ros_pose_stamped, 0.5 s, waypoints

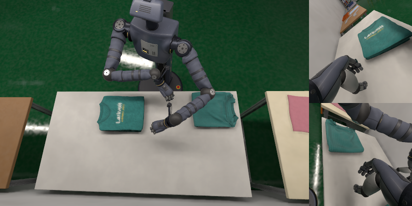R 314 219 943, -1 0 -100, 36 93 0, 37, tips 15 21 124, 21 72 125, 4 73 125, -13 73 122, -27 75 109. L 559 249 942, 0 0 -100, -53 85 0, 36, tips 15 -21 124, 21 -72 126, 4 -72 125, -12 -73 122, -27 -75 109. Base. Camera 768 389 2107, -29 -19 -94, -40 91 -6
right_pose: {position: {x: 0.3143, y: 0.2192, z: 0.9426}, orientation: {x: -0.183, y: -0.983, z: 0.000, w: 0.003}}
right_gripper: {position: 0.0365}
right_thumb: {thumb_x: 0.0153, thumb_y: 0.0210, thumb_z: 0.1243}
right_index: {index_x: 0.0208, index_y: 0.0724, index_z: 0.1249}
right_middle: {middle_x: 0.0041, middle_y: 0.0725, middle_z: 0.1252}
right_ring: {ring_x: -0.0126, ring_y: 0.0725, ring_z: 0.1216}
right_little: {little_x: -0.0274, little_y: 0.0748, little_z: 0.1095}
left_pose: {position: {x: 0.5586, y: 0.2493, z: 0.9421}, orientation: {x: -0.274, y: 0.962, z: 0.001, w: 0.001}}
left_gripper: {position: 0.0360}
left_thumb: {thumb_x: 0.0154, thumb_y: -0.0212, thumb_z: 0.1243}
left_index: {index_x: 0.0208, index_y: -0.0723, index_z: 0.1255}
left_middle: {middle_x: 0.0043, middle_y: -0.0720, middle_z: 0.1252}
left_ring: {ring_x: -0.0123, ring_y: -0.0730, ring_z: 0.1215}
left_little: {little_x: -0.0273, little_y: -0.0749, little_z: 0.1094}
base: {forward: 0.0000, left: 0.0000, turn_left: 0.000}

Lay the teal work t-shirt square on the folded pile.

right_pose: {position: {x: 0.3147, y: 0.2190, z: 0.9428}, orientation: {x: -0.187, y: -0.982, z: 0.001, w: 0.003}}
right_gripper: {position: 0.0364}
right_thumb: {thumb_x: 0.0148, thumb_y: 0.0204, thumb_z: 0.1244}
right_index: {index_x: 0.0211, index_y: 0.0733, index_z: 0.1253}
right_middle: {middle_x: 0.0037, middle_y: 0.0735, middle_z: 0.1255}
right_ring: {ring_x: -0.0126, ring_y: 0.0727, ring_z: 0.1216}
right_little: {little_x: -0.0272, little_y: 0.0744, little_z: 0.1094}
left_pose: {position: {x: 0.5585, y: 0.2490, z: 0.9422}, orientation: {x: -0.275, y: 0.962, z: -0.002, w: 0.001}}
left_gripper: {position: 0.0362}
left_thumb: {thumb_x: 0.0155, thumb_y: -0.0204, thumb_z: 0.1249}
left_index: {index_x: 0.0207, index_y: -0.0727, index_z: 0.1257}
left_middle: {middle_x: 0.0044, middle_y: -0.0729, middle_z: 0.1253}
left_ring: {ring_x: -0.0123, ring_y: -0.0731, ring_z: 0.1215}
left_little: {little_x: -0.0280, little_y: -0.0748, little_z: 0.1094}
base: {forward: 0.0000, left: 0.0000, turn_left: 0.245}
